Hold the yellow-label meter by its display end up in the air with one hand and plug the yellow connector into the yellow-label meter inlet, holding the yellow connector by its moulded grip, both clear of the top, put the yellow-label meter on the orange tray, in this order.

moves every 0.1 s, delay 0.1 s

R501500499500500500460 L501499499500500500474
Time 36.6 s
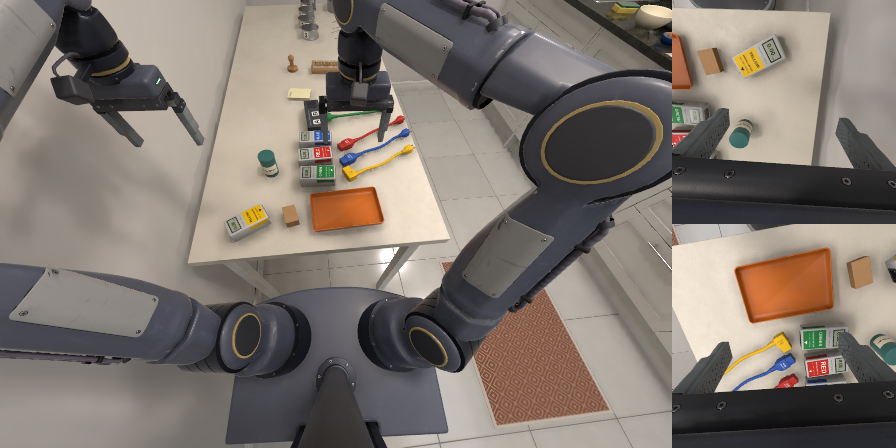C561 R508591353500600500400500496110e555536291 L416583341500600500400500496110e419536263

R502507503503498501460 L502506497500504500500
R503519510507494502460 L503518494499510500500
R505529516510491503500 L505526492499515501500
R506535520513490504500 L505531491499517501500
R506537521514489505460 L506533491499518501500
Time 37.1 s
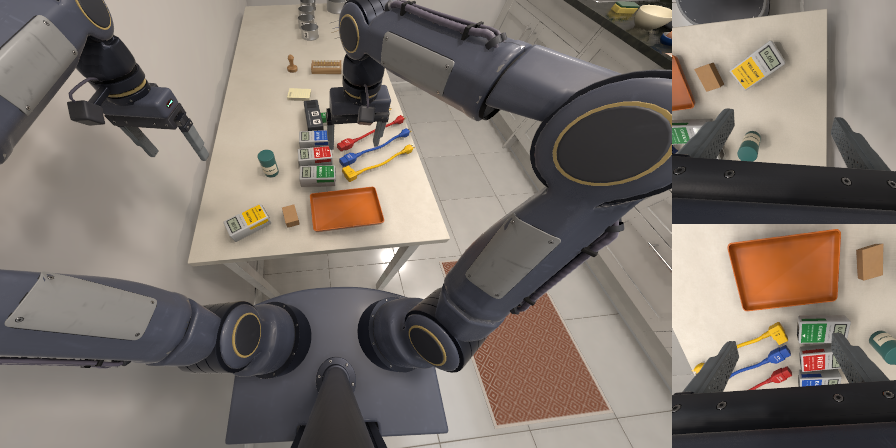C561 R510603360495599513401497484081e559536290 L417593338499600498401499516086e419535261

R505537520514489504471 L506533491499519501500
R505536520513489504500 L506533491499519501500
R505536520513489504500 L505532491499518501500
R505538521514489505500 L505533490498519500500
R505539520514488505500 L505533490499519500500
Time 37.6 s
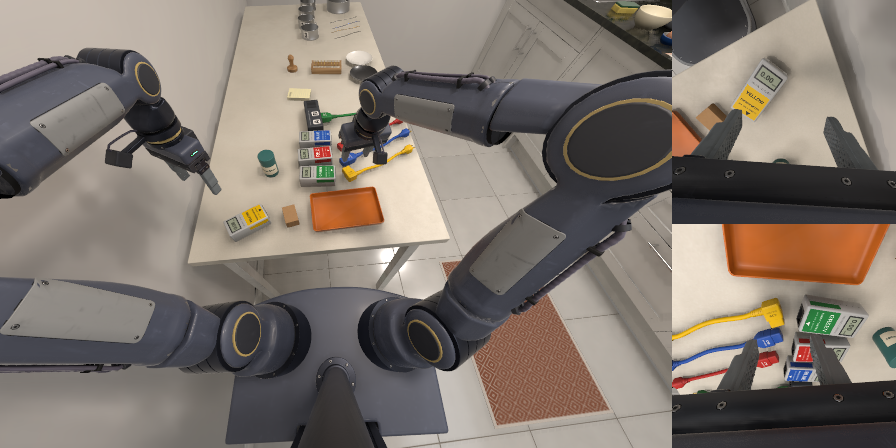C561 R512621370484593532406496465052e562537291 L420610334497600497411499546084e419535259

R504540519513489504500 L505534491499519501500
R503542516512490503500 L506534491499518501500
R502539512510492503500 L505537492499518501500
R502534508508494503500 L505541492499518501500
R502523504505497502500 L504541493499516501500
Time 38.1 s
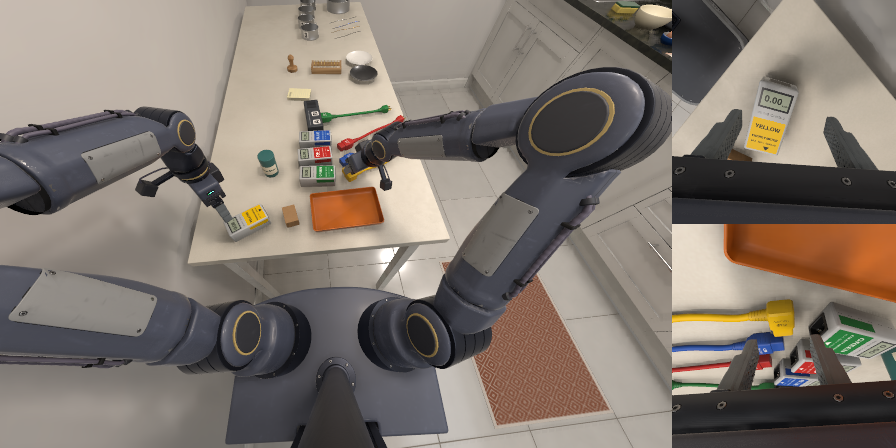C561 R513644379470583547415499448052e563544303 L422632330494600496435499576084e418536264

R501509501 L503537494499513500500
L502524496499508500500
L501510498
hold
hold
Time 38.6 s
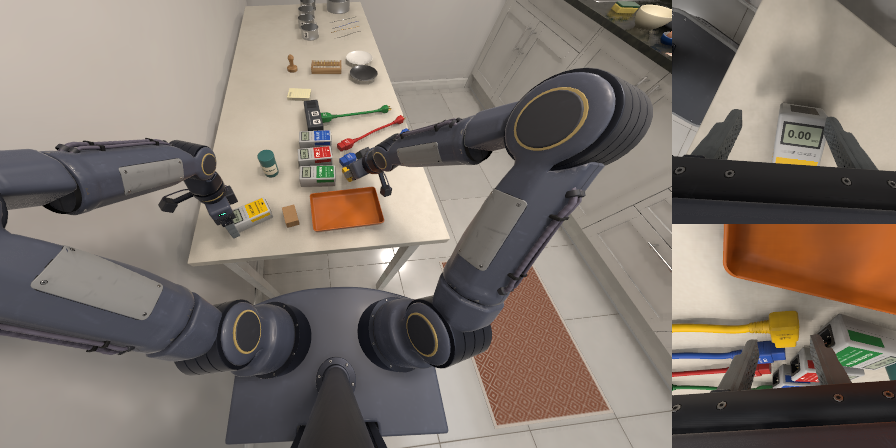C561 R513647380469582548415500447052e563544304 L423644328493600495446500584084e418537270

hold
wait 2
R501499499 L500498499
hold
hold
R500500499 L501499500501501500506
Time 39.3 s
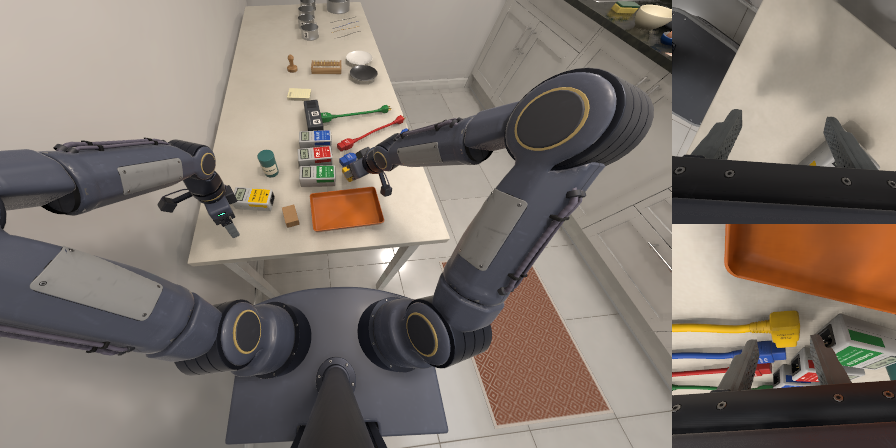C561 R514647380469582548415500447052e563544304 L423643328493600495445500584084e418537270

R499501500 L501499506501505500500
R499503500 L500499513500510500500
R499505501 L499500519500513500500
R498505501500501500500 L499500523500516500500
R498504500 L499499525500517500500
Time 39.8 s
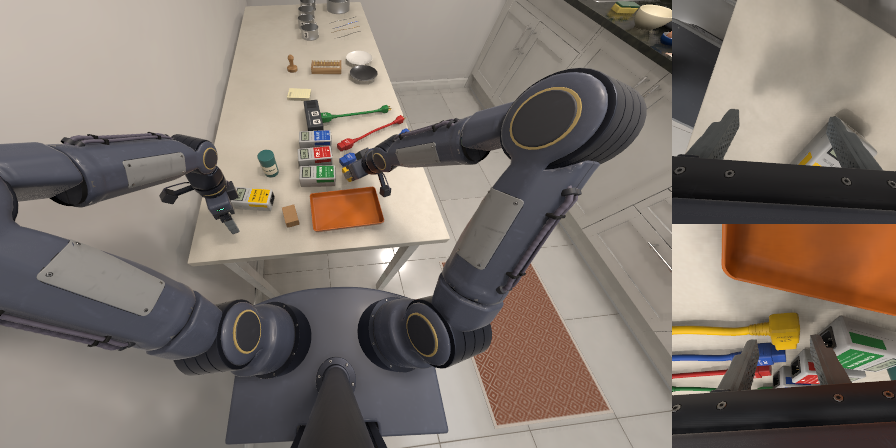C561 R513649380470582549415500447052e561545306 L423643335492600496459500591090e417539275

R499504500 L499499526500518500500
R499504500 L500500526501518500500
R499504501 L500500526501519500500
R499504500 L499500526500518500500
R500503500 L499502524500517500500
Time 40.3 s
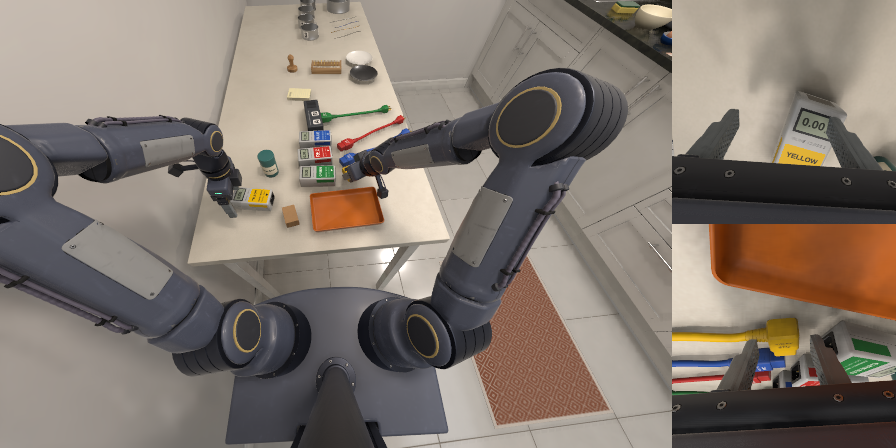C561 R512651381470582549415500448052e559546307 L423643349492600499492500600090e416543286

R500503500 L499512518501513500500
R500502500 L500522511501508500500
R500502500 L500525504
R500502500 L500522500
L500516499
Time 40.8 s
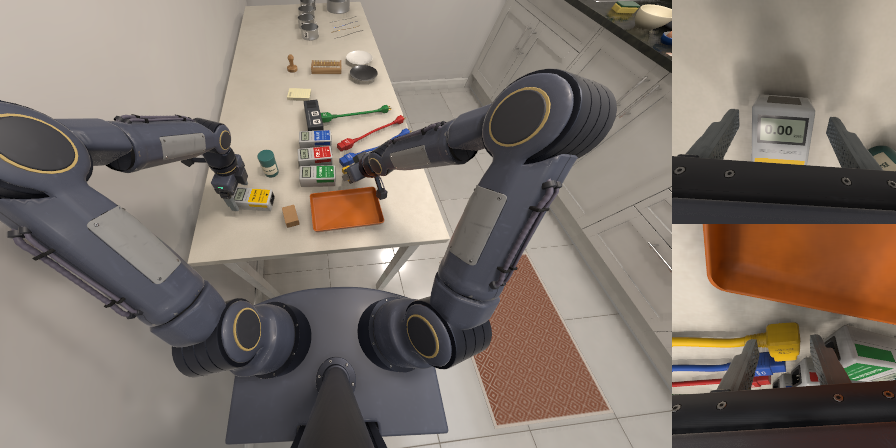C561 R512653381470582549415500448052e558547308 L422651356492600500509500600090e415547293

R499501499 L500511499
L500506499
hold
R500501499500500500500
R500501499500500500460 L501499499500500500460
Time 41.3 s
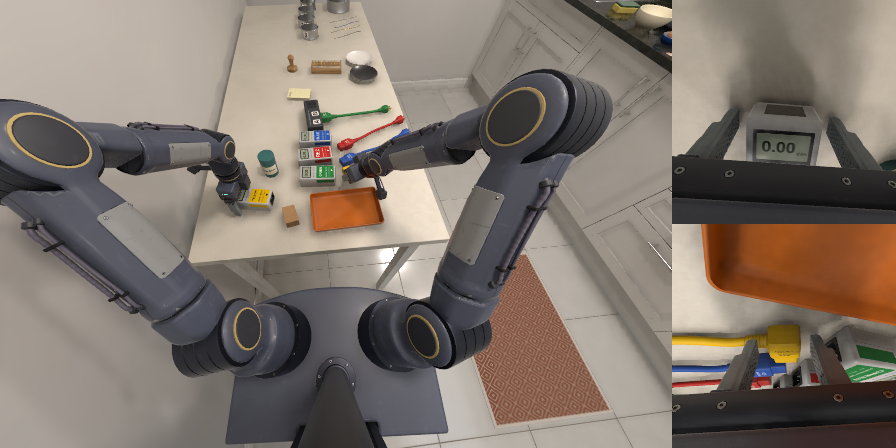C561 R512653382470582549415500448052e558547309 L422657356492600501509500600090e415549296

R500501499500500500460 L501499499500500500460
R500501499500500500460 L501499500500500500460
hold
R500501498499500500460
R500500499499500500464 L500499499500500500460
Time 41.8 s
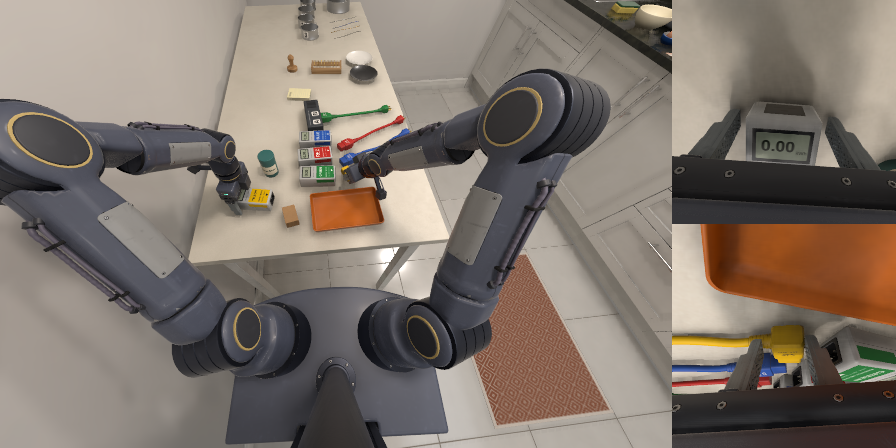C561 R512653382470582549415500448033e557547309 L422657356492600500509500600073e415549296

L500499499500500501460
L500499499500500500490
L500499499500500500490
L500499499501500500490
hold
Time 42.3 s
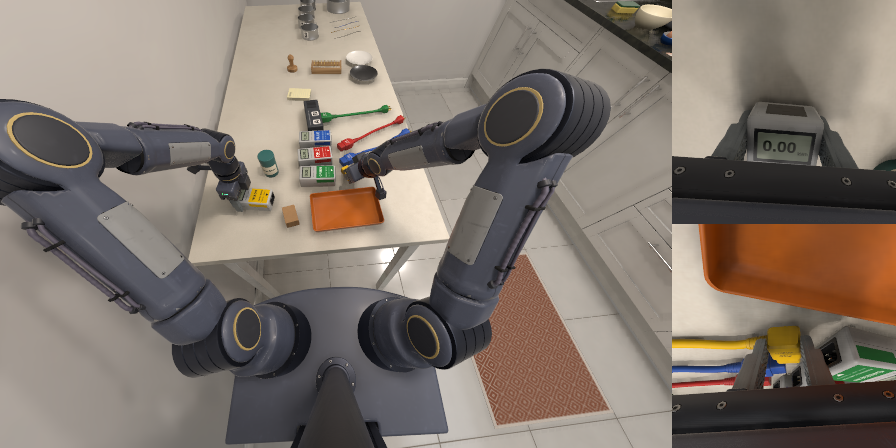C561 R512653382470582549414500448033e557547309 L422657356492600500509500600060e415549296

hold
hold
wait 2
R501489497 L502489499
R502477496500499500500 L504479499
R503464495501497501500 L507469498
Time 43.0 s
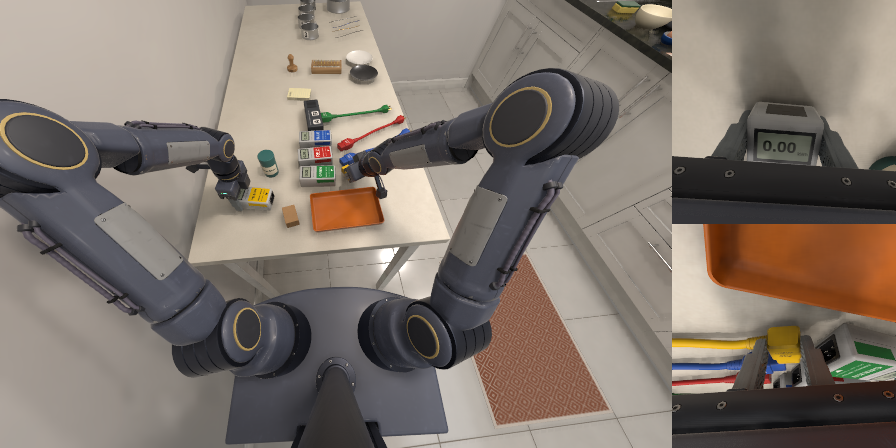C561 R512650381471582549415500448033e558546307 L423654356492600501509500600060e415548295

R504458493501496501500 L510464498
R506458488500492500500 L519464497
R508462484500487500500 L529468495499499500500
R511477481500485500500 L538480494
R511489479500483500500 L543489494
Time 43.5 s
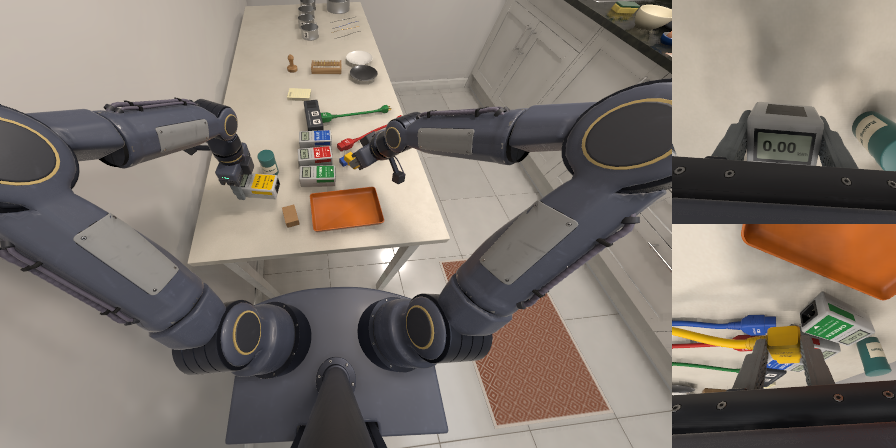C561 R515630375463582544423500436033e574542295 L432638355491600501508500600060e418543288

R511496478500482500500 L545495493
R511497478501482500500 L545496492500499500500
R511497478501482500500 L545497492
R511498477500482500500 L545497492500499499500
R511498477500482500500 L546497492
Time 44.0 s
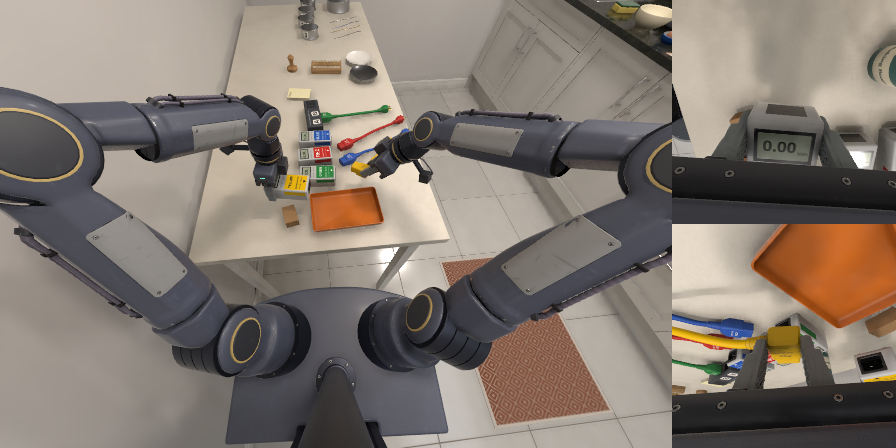C561 R521628364451582529448500414033e586544288 L457635351491600500507500600060e425541290

R511497477501481500500 L546496493
R512497477501481500500 L545496493500499500500
R512498478500482500500 L543496493
R511498479500484500500 L540497493500499499500
R509498481500486500500 L535497493
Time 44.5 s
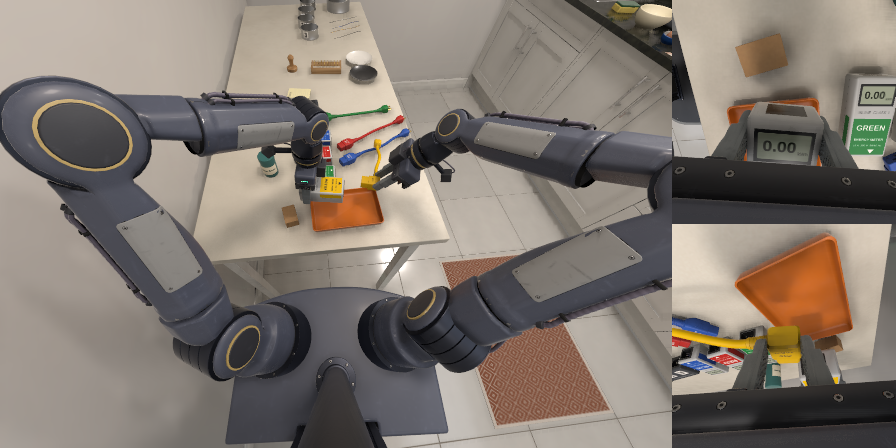C561 R528628351443582510482500402033e592546281 L483634348491600500505500600060e437542297

R507498485500488500500 L527497495
R505498489501491500500 L520498496
R503499494501495500500 L510498498
R500499497 L503498498
hold
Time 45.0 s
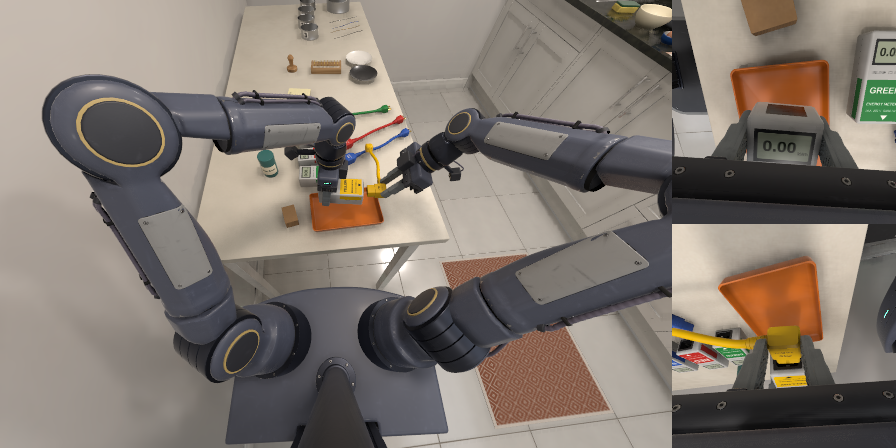C561 R530627346442582502496500400033e593546280 L492633346491600500505500600060e442543300

L499499499
hold
hold
L498499499
R499499499
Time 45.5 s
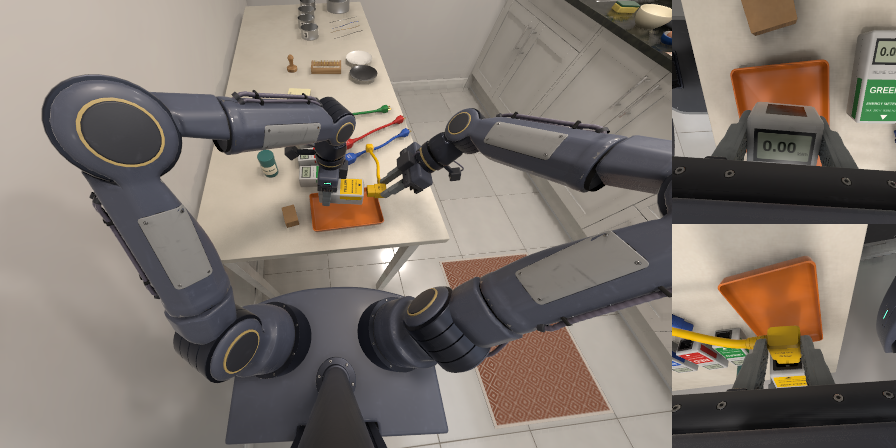C561 R530627346442582502496500400033e593546280 L492633346491600500505500600060e442543300

hold
L499499499
hold
hold
R497499500502502499500
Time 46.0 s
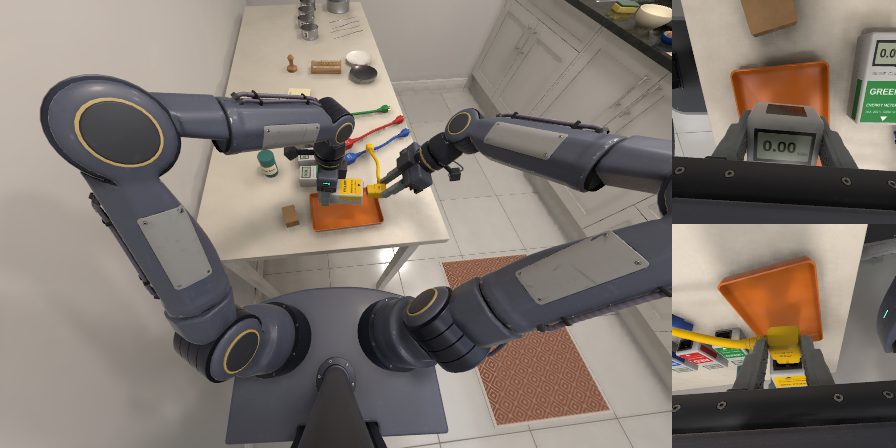C561 R530627346442582502496500400033e593546280 L491633346491600500505500600060e442543300

R494499500502503499500
R493498499501502500500
R493499500501501502500
R492500500501501504500
R491501499501500506500
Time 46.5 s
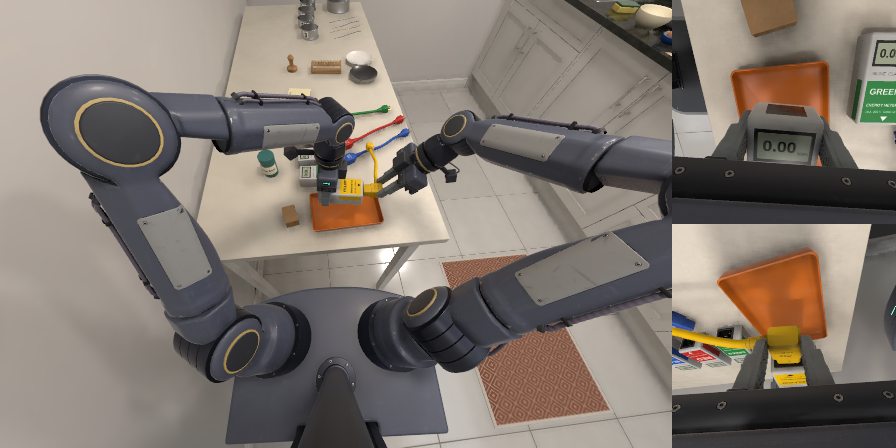C561 R527627347442581505493501400033e592545280 L491633346491600500505500600060e442543300

R489500499501500507500 L500499499
R486500499500500507500
R483500499
R479498499
R476497499500499502500
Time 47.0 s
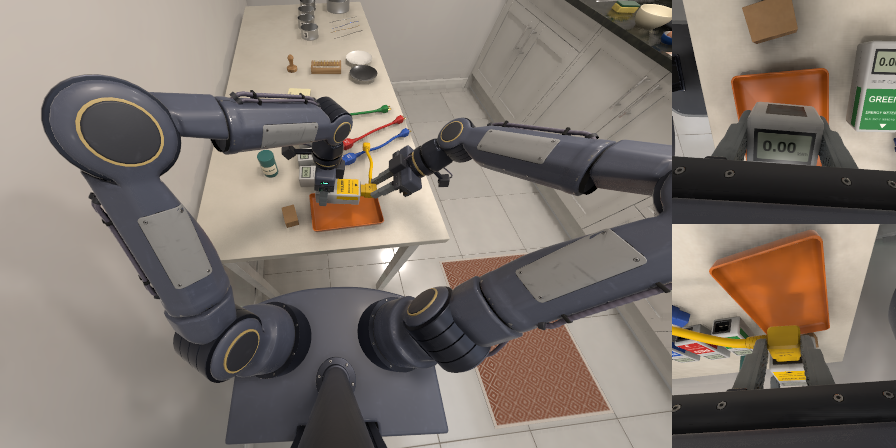C561 R522628347436577506492502400033e594547282 L489634346489599499503502600060e442543300

R477498499
R476498499
R477498498
R479498498
R482497498500500503500
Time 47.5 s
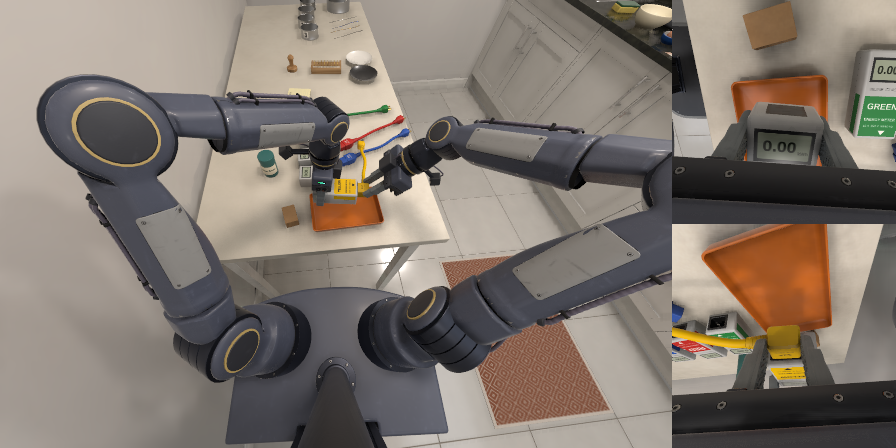C561 R519628348438578506492502400033e593547285 L487634347489599499503502600060e441543299

R487497497500500502500
R493496497500499501500
R500497497499499500500
R505497497499499498500
R507498497499500497500
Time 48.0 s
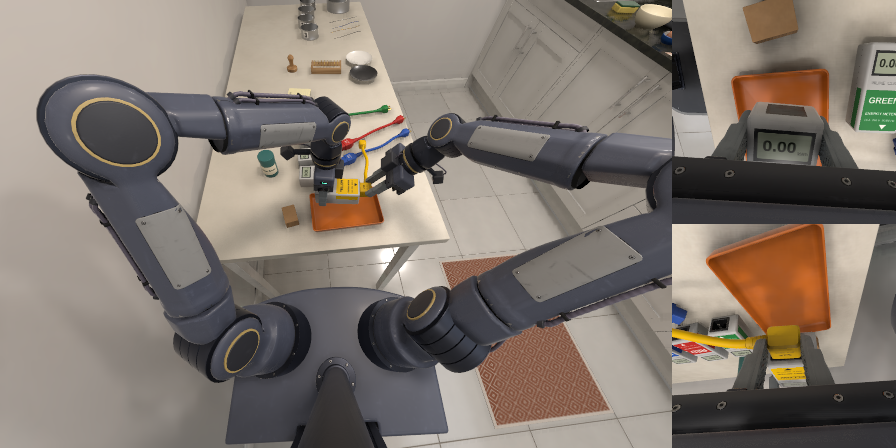C561 R521627347441580506492502400033e591546282 L490634346491600499503502600060e441543300

R508498497500499497500
R506499498
hold
R503499499499500498500
hold
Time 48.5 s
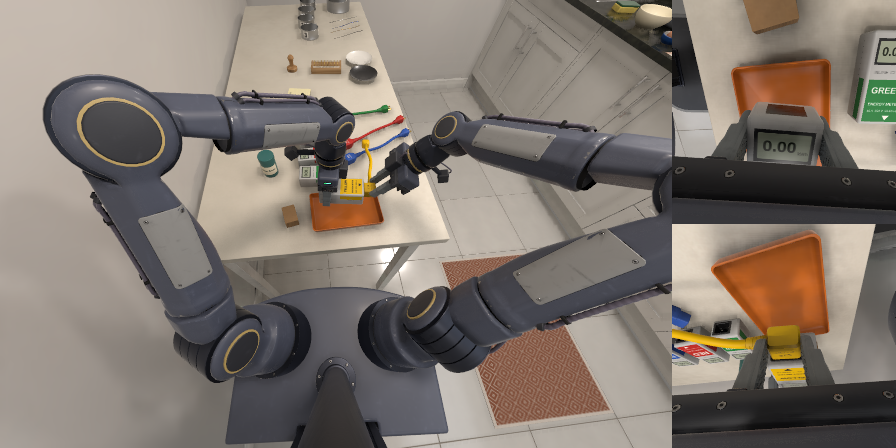C561 R523627347442581506492502400033e591545281 L492633346492600499504501600060e442543300

hold
R502500499
hold
hold
hold
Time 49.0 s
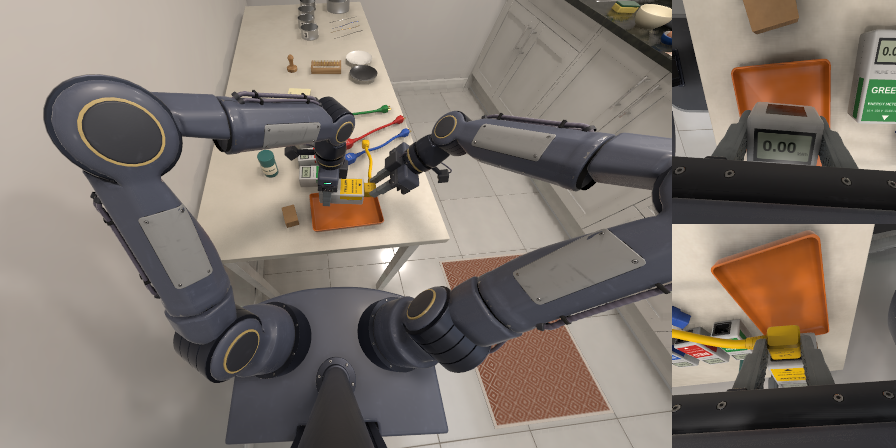C561 R523627347442581506492502400033e591545281 L492633346492600499504501600060e442543300

hold
R499508499 L497507499
R497517499 L497516499
R497524500 L498524500
R498528499e510514519 L499527500
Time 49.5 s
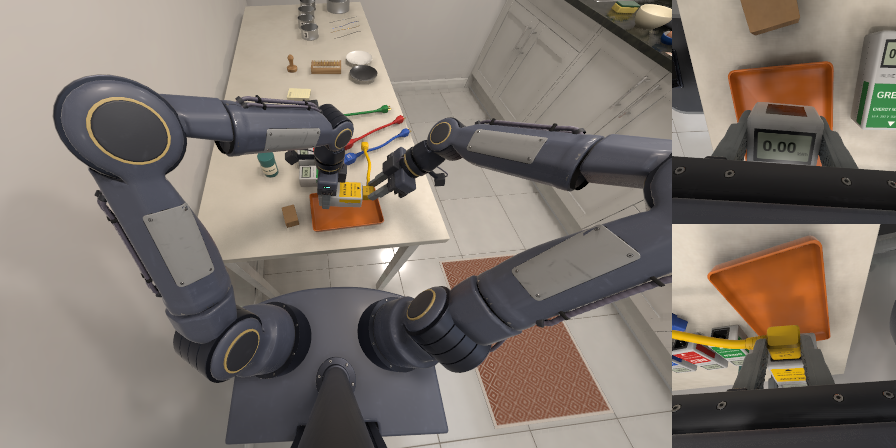C561 R522632347443582506492502400033e592546284 L491638346492600499504501600060e442544301

R499528499e510515519 L500528499
R500527498e506513518 L501526498
R499524498 L500523498
R499519499 L500519499
R499513499 L500513499
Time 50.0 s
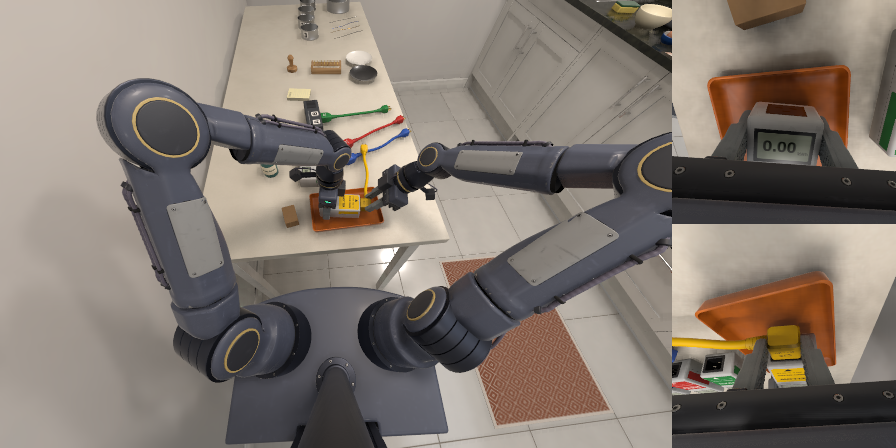C561 R522648347443582506492502400033e596554294 L491654346492600499504501600060e446549308

R499508499 L500508499
R499504499 L500503499
hold
L500500499
hold
R499500499499500500515 L500500499501500500514
hold
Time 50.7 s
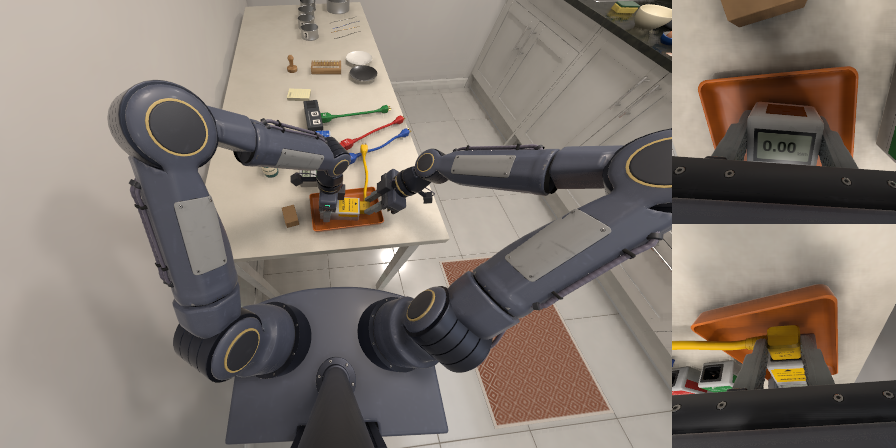C561 R522650347443582506493502400033e597555295 L491656346492600500504501600060e447550309

hold
hold
hold
L499500499
R500498499 L499498499
R503490499 L500488499
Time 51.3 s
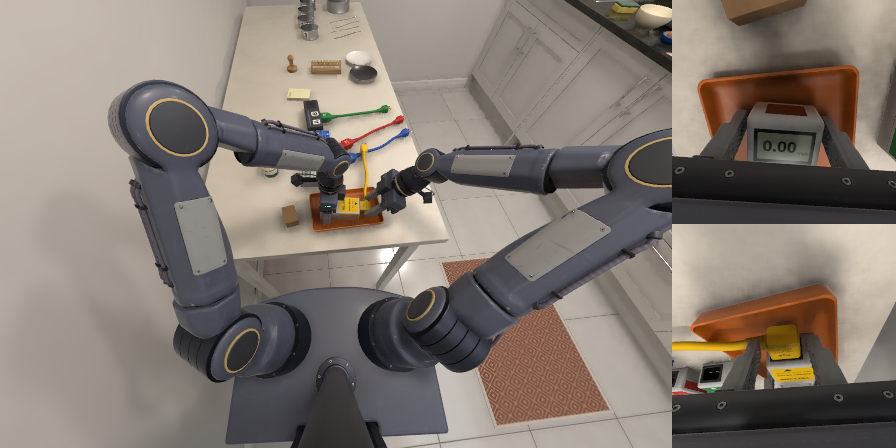C561 R522650347443582506493502400048e597555295 L491657346492600500504500600074e447550309

R505479499 L501476499
R507468498 L501466499
R508462498 L501460499
R508459498 L500457499
R507461498 L500459499
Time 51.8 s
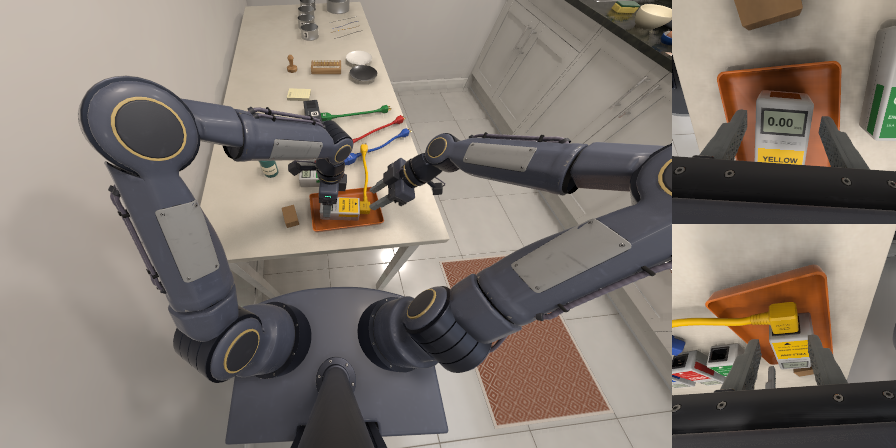C561 R526636346443582506492502400048e594548283 L492641346492600501504500600074e443544301

R506465498 L501463500
R505474499 L500472499
R503485499 L500485499
L500495499
hold
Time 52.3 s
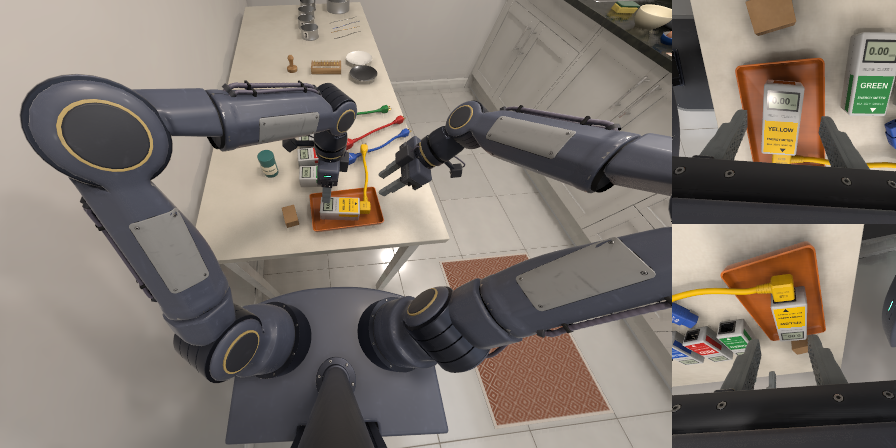C561 R529622346443582506493502400048e590543277 L492627346492600501504500600074e441542297

R499500499
hold
hold
hold
hold
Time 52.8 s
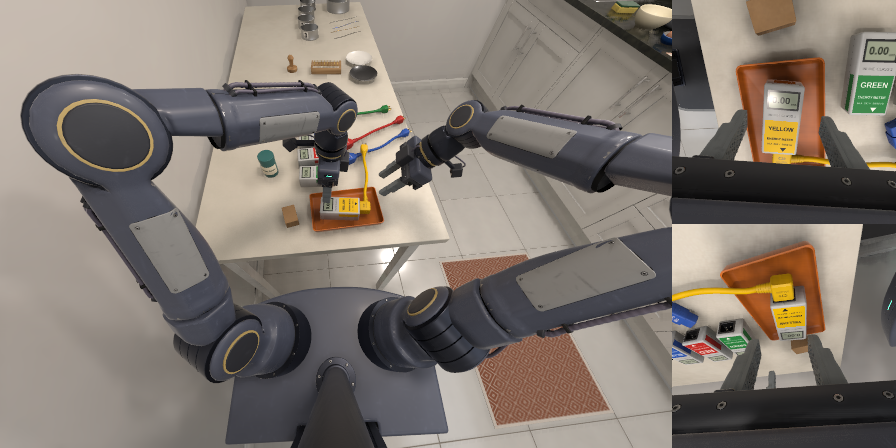C561 R529622346443582505493501400048e590543277 L492627346492600500504500600074e441542297

hold
hold
hold
hold
hold
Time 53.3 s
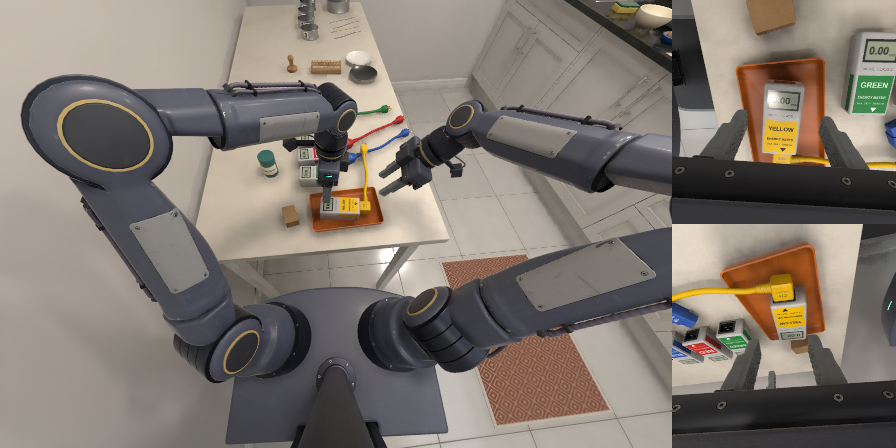C561 R529622346443582505493501400048e590543277 L492627346492600500504500600074e441542297

done
